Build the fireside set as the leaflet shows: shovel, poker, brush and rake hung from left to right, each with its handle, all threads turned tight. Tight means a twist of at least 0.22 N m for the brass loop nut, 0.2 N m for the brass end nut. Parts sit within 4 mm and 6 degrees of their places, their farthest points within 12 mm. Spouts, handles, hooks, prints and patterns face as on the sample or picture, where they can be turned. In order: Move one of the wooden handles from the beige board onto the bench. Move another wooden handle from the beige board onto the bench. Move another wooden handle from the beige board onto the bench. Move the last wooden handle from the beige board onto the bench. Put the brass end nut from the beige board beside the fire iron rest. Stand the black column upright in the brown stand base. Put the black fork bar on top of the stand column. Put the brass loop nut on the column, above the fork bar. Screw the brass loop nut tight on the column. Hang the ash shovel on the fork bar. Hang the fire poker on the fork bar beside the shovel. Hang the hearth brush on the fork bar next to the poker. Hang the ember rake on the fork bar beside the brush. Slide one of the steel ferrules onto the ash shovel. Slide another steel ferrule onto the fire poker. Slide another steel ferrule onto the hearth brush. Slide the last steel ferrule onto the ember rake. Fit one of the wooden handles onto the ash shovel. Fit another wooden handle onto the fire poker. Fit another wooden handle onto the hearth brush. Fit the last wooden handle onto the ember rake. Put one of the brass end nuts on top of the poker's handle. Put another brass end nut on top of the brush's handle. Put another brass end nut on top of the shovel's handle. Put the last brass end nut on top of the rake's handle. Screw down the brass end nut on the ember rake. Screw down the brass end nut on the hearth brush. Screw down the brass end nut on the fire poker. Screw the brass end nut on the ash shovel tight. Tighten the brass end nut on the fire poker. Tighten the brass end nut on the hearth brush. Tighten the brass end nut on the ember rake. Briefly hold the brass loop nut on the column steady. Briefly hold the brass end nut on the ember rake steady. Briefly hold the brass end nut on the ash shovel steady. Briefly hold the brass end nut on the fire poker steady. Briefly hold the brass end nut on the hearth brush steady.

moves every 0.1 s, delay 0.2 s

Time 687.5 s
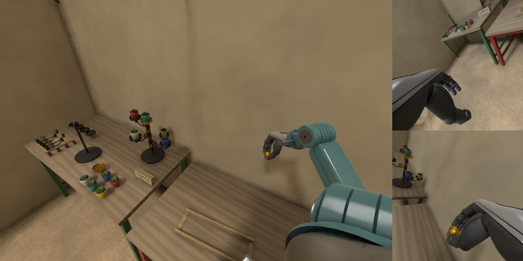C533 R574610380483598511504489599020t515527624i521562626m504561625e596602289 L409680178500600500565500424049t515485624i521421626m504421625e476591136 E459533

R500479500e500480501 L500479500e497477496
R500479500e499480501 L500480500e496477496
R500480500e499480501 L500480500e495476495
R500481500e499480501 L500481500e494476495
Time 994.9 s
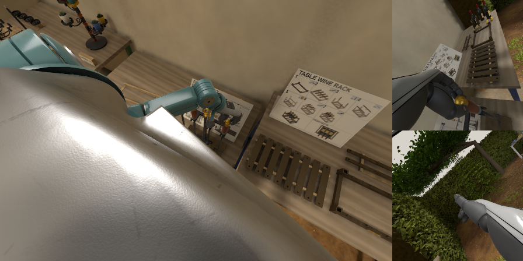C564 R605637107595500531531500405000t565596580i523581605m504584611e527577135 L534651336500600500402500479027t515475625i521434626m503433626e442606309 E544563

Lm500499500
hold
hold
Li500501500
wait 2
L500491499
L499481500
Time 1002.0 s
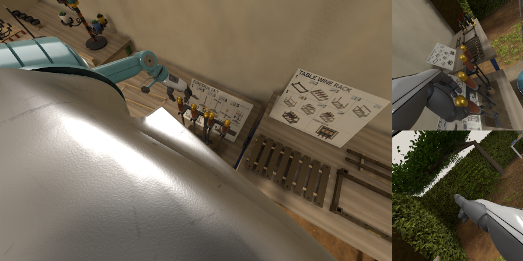C564 R605637107595500531531500405000t565596580i523581605m504584611e527577135 L482651366500600500400500499037t516479624i521427626m503427626e412584318 E544563

hold
L500490500
L502480499
L509474495500498500500
L519475490500494500500
L529485484500491500500
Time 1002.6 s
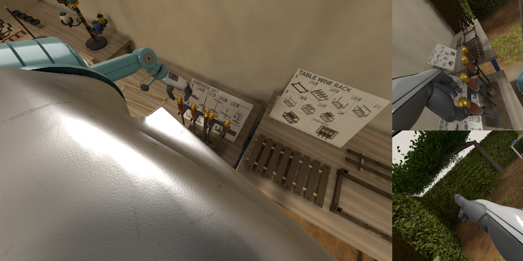C564 R605637107595500531531500405000t565596580i523581605m504584611e527577135 L483647366500600500400500499038t516480624i521427626m504427626e411582319 E544563

L534496481500490500500e510515495
L530501484500492499500
L521501489500495499500
L510501494500497500500
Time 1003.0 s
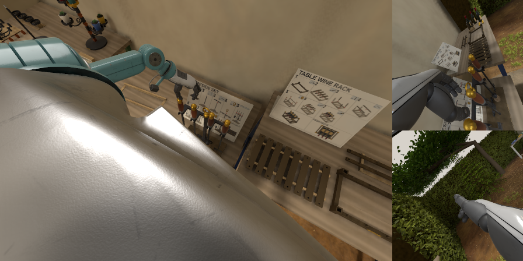C564 R605637107595500531531500405000t565596580i523581605m504584611e527577135 L493640360499600500401499488038t516480624i521427626m504427626e412583318 E544563

Lt499500500
hold
hold
L500500500
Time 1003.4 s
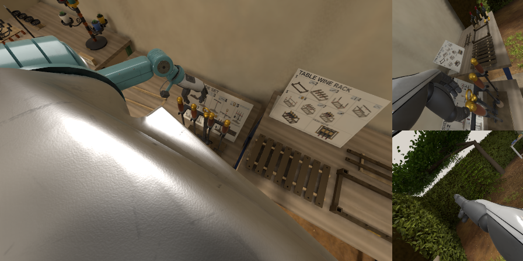C564 R605637107595500531531500405000t565596580i523581605m504584611e527577135 L499641357500600501401500483038t515480624i521427626m504427626e415586317 E544563

L500501500t500499500i500501500m500501500
L499507500
L499514499
L499518499
L499518500
L500516500
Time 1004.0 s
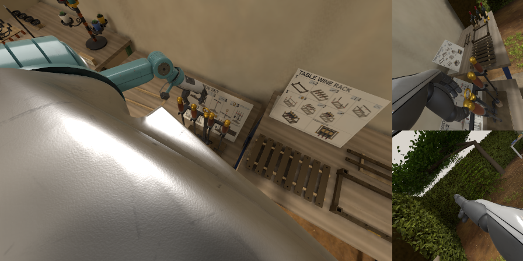C564 R605637107595500531531500405000t565596580i523581605m504584611e527577135 L499644357500600500401500483036t515479624i521428626m504428626e415587316 E544563

L500513500
L500507500
hold
L500500500
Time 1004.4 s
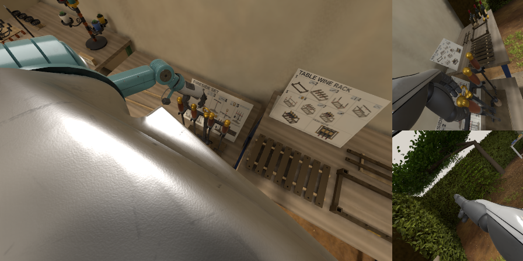C564 R605637107595500531531500405000t565596580i523581605m504584611e527577135 L498650357500600500401500483036t515479624i521428626m504428626e416590315 E544563

Lt500495500i500506500m500506500
hold
Lt500495500i500506500m500506500
Lt500496500i500506500m500506500
Lt500496500i500506500m500506500
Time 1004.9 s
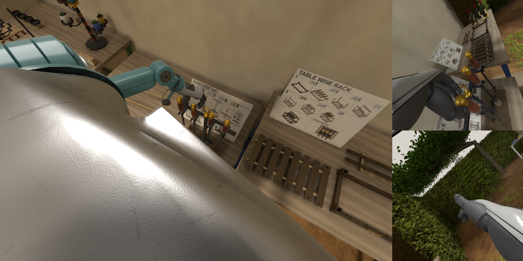C564 R605637107595500531531500405000t565596580i523581605m504584611e527577135 L498651357500600500401500483028t515475624i521432626m504432626e417590315 E544563

Lt500501500i500507500m500506500
Lt500496499i500503499m500501499
Lt501490498i500505498m500501498
Lt502484496i500506497m500502498
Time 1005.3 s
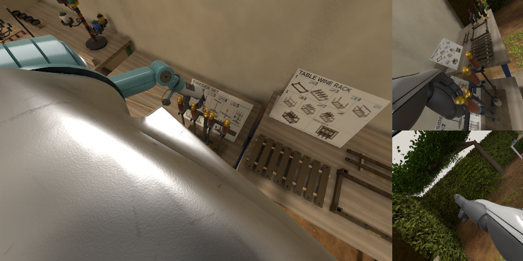C564 R605637107595500531531500405000t565596580i523581605m504584611e527577135 L498651357500600500401500483022t515474625i521438626m504437626e417590315 E544563

Lt501488497i499506498
L500500500500502500500t501492498i499506498
L500499500500505499500
L500499500500507499500
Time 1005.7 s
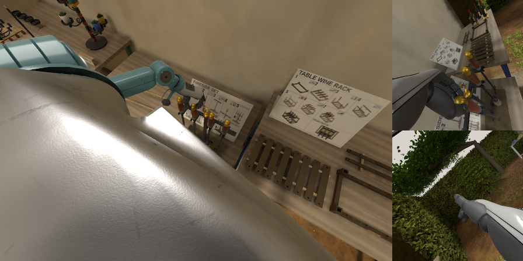C564 R605637107595500531531500405000t565596580i523581605m504584611e527577135 L498651357500600500401500483020t515472624i522437626m504437625e417590315 E544563

L500499500500508500500
L500499500500507500500
hold
Lt500496499i500503499m500501499
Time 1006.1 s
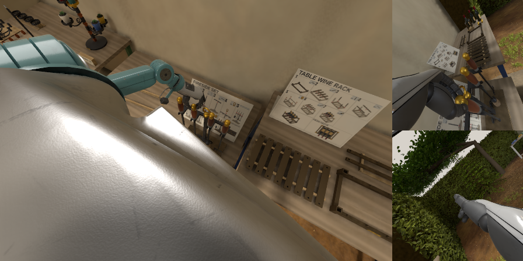C564 R605637107595500531531500405000t565596580i523581605m504584611e527577135 L498651357500600500400500492020t516472624i521437626m504437625e417588317 E544563

Lt499500500i500501500m500500501
Lt500501500i500499500m500499500
Lt500501500i500498500m500498500
Lt500502500i500498500m500498500
Lt500503500i500497500m500497500
Lt500506500i500492500m500492500
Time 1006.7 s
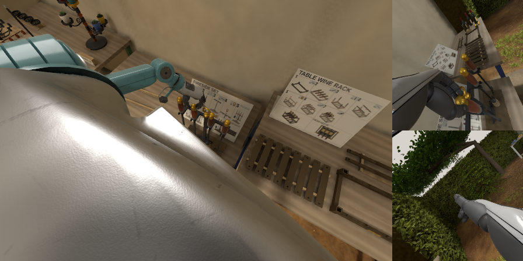C564 R605637107595500531531500405000t565596580i523581605m504584611e527577135 L498651357501600500400501495024t515474624i521435626m504435626e417588318 E544563

Lt500504500
hold
hold
hold
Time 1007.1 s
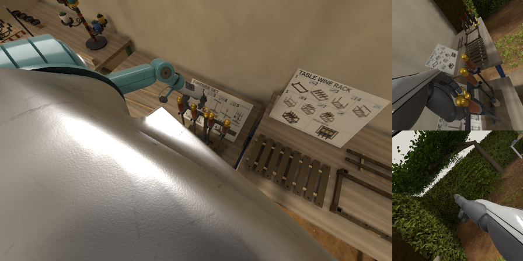C564 R605637107595500531531500405000t565596580i523581605m504584611e527577135 L498651357501600500400501495036t515479624i521428626m504428626e417588318 E544563

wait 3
L500489500
L502478499500501501500
L512474493500504501500
L525477486500507500500
L536487480500509500500
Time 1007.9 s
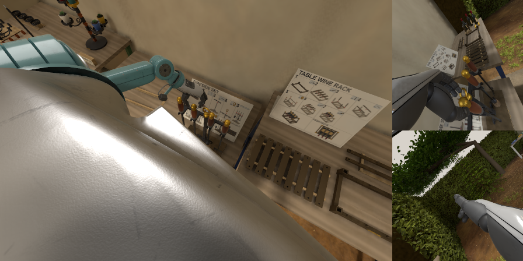C564 R605637107595500531531500405000t565596580i523581605m504584611e527577135 L499646356500600500400500496037t515479624i521427626m504427626e416586319 E544563

L540496478499511500500
L534500482499510499500
L523501487500507499500
L511501493
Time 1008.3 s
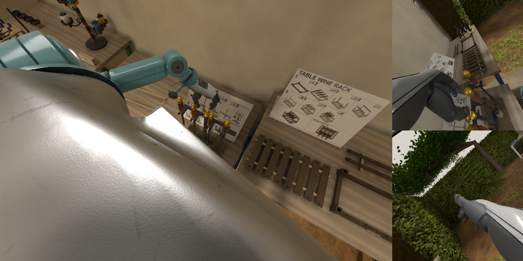C564 R605637107595500531531500405000t565596580i523581605m504584611e527577135 L512640349499600500400499508037t515479624i521427626m504427626e424589323 E544563

hold
hold
L500500500
L500501500t500499500i500501500m500501500
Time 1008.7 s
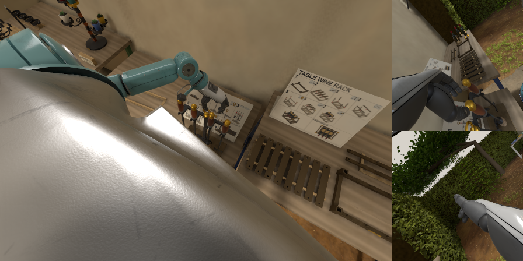C564 R605637107595500531531500405000t565596580i523581605m504584611e527577135 L518641345500600500401500514037t515479624i521427626m504427626e429592324 E544563

L500507500
L500514499
L500518499
L499518500
L500516500
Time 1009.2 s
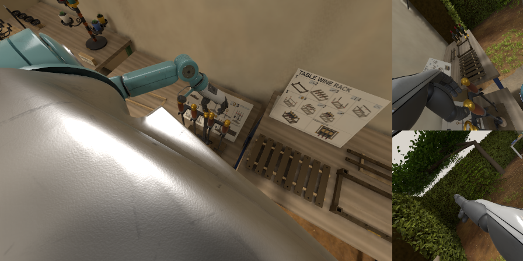C564 R605637107595500531531500405000t565596580i523581605m504584611e527577135 L518643345500600500401500514036t515478624i521428626m504428626e429593323 E544563

L500513500
L500508500
hold
hold
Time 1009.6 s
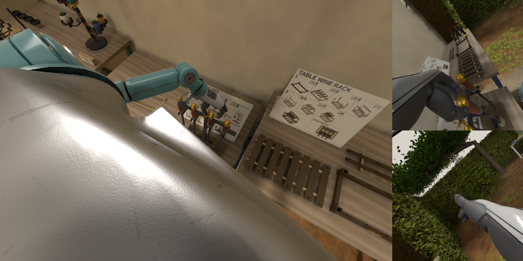C564 R605637107595500531531500405000t565596580i523581605m504584611e527577135 L518650345500600500401500514035t515478624i521428626m504428626e430594321 E544563

Lt500497500i500504500m500504500
Lt500495500i500506500m500506500
Li500507500m500506500
Lt500496500i500507500m500506500
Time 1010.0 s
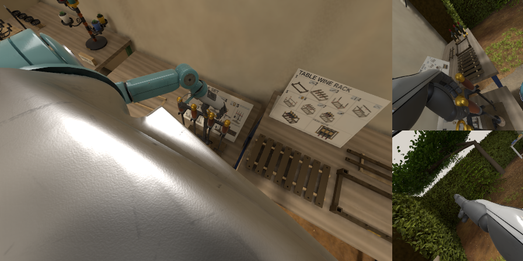C564 R605637107595500531531500405000t565596580i523581605m504584611e527577135 L518651345500600500401500514032t515477624i521430626m504430626e431595321 E544563

Lt500501500i500507500m500506500
Li500507500m500506500
Li500501499m500506499
Lt500495499i500503499m500501499
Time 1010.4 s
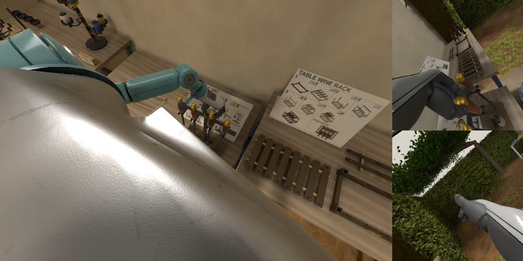C564 R605637107595500531531500405000t565596580i523581605m504584611e527577135 L518651345500600500401500514023t515475625i521438626m504437626e431595321 E544563

Lt501488498i499505498m500500499
Lt501487497i499507498m500501499
Lt501489498m500503499
L500499500500503500500i500508498
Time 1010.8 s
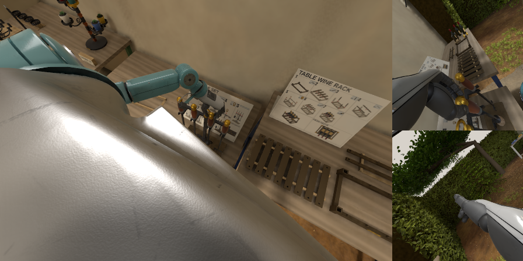C564 R605637107595500531531500405000t565596580i523581605m504584611e527577135 L518651345500600500401500514020t515474624i521439626m504438626e431595321 E544563

L500499500500507500500m500504498
L500499501500508500500
L500499501500508500500
hold
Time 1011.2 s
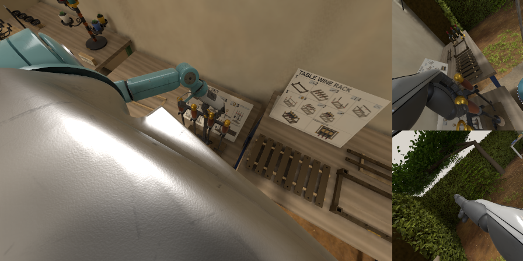C564 R605637107595500531531500405000t565596580i523581605m504584611e527577135 L518651345500600500402500521020t516474624i522439626m504438625e431594322 E544563

Lt500492498i499506498m501503499
Lt500497500i500502500m500501500
Lt500501500i500499500m500499500
Lt500501500i500499500m500499500
Lt500502500i500498500m500498500
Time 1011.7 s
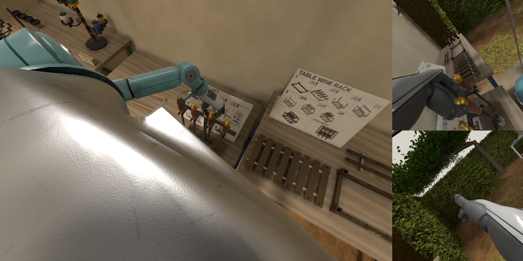C564 R605637107595500531531500405000t565596580i523581605m504584611e527577135 L518651345500600500403500526021t515475625i522439626m504438626e432594324 E544563

Lt500502500i500498500m500497500
Lt500505500i500493500m500493500
Lt500506499i500489499m500491499
Lt500503500i500491499m500493500
Lt500499500i499496499
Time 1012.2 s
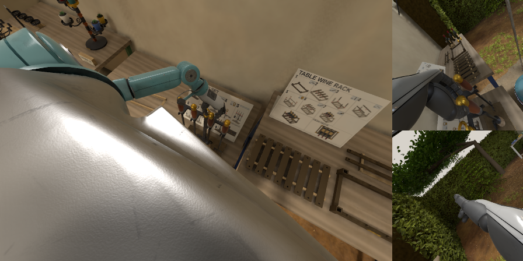C564 R605637107595500531531500405000t565596580i523581605m504584611e527577135 L518651345500600500403500526028t515478625i522435626m504434626e432594324 E544563

Lt500498500
hold
hold
L500489499
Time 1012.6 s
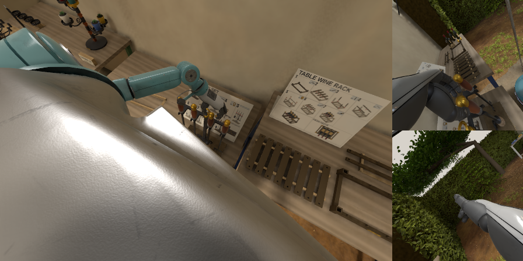C564 R605637107595500531531500405000t565596580i523581605m504584611e527577135 L518651345500600500403500526037t515479624i521427625m504427626e432594324 E544563

L498477499t500503500i500497500m500497500
L488469499500497500500t500509500i500491500m500492500e483489502
L475467499500494500500t500511500i500489500m500489499
L461472498500491500500m500492500
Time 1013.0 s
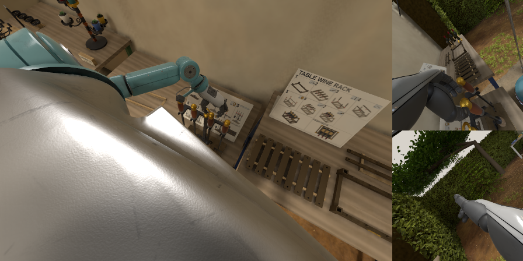C564 R605637107595500531531500405000t565596580i523581605m504584611e527577135 L517644345500600500403500525040t515481624i521426625m504425626e431592325 E544563

L452478497499489500500
L449481496499488500500e450464482
L450481495500488500500e455468473
L452482496500489500500e462477464
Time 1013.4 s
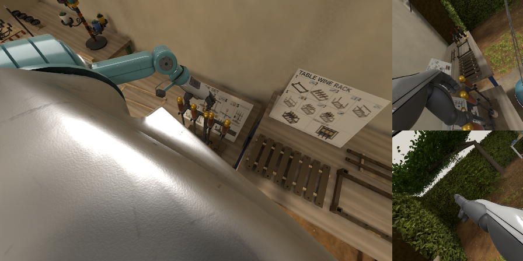C564 R605637107595500531531500405000t565596580i523581605m504584611e527577135 L500633344501600500401501512059t515490624i521416625m504416626e414581322 E544563

L454483497500490501500e470486458
L463487498500491501500
L474492499500494501500
L486497500500497501500
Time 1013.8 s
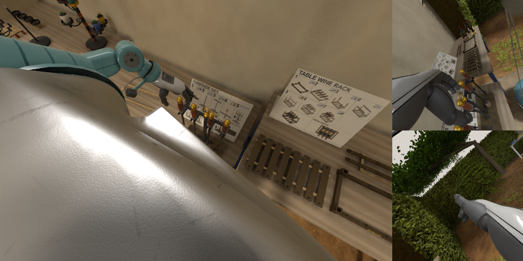C564 R605637107595500531531500405000t565596580i523581605m504584611e527577135 L481625342501600500400501496059t515490624i521416625m504416626e397571308 E544563

hold
hold
hold
L500500500
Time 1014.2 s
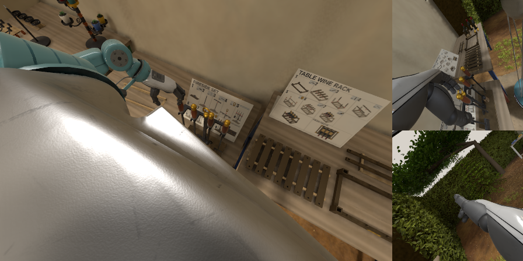C564 R605637107595500531531500405000t565596580i523581605m504584611e527577135 L476624342500600500400500492059t515490624i521416625m504416626e394570300 E544563

hold
hold
hold
hold
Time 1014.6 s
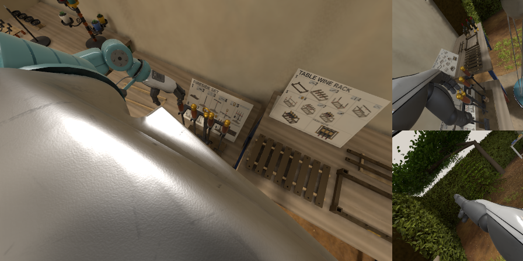C564 R605637107595500531531500405000t565596580i523581605m504584611e527577135 L476624342500600500400500492059t515490624i521416625m504416626e394570301 E544563

hold
hold
hold
hold
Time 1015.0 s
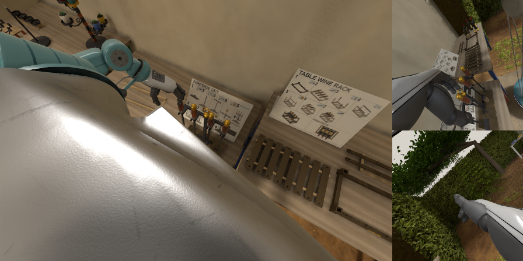C564 R605637107595500531531500405000t565596580i523581605m504584611e527577135 L476624342500600500400500492059t515490624i521416625m504416626e394570301 E544563

done
